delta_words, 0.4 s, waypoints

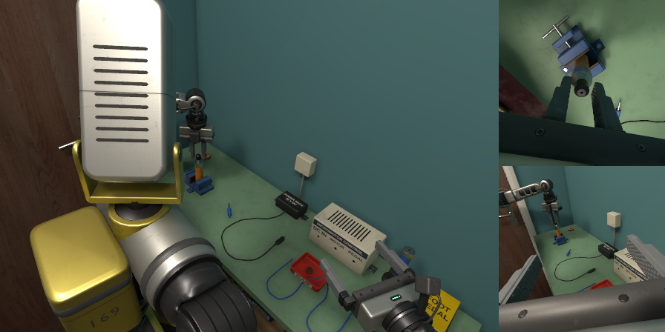R 225 467 370, -31 7 95, 94 -10 32, 110. L -143 623 911, 0 100 0, 100 0 -8, 27. Base. Camera 766, 4 59 81, 100 -6 0

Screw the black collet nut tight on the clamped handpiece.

R right 0 tipaway 0 L right 0 ccw 43 close 27 B500500500
